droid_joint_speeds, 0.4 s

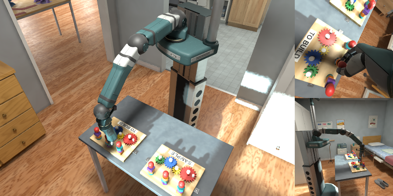R joints -18 85 50 46 -78, 640 154 103, 6 -60 -80, -9 79 -60, 26, tips 15 26 124, 21 66 125, 4 68 125. Torso joints 859. Base. Camera 852 863 1020, -42 -61 -67, -82 57 -2

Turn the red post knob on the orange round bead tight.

[0.11, 0.20, -0.44, 0.23, 2.04, 0.89, 0.000, 0.007, 0.000, -0.001, -0.005, 0.000, 0.000, 0.000, 0.000, 0.000, 0.000, 0.000, 0.000]
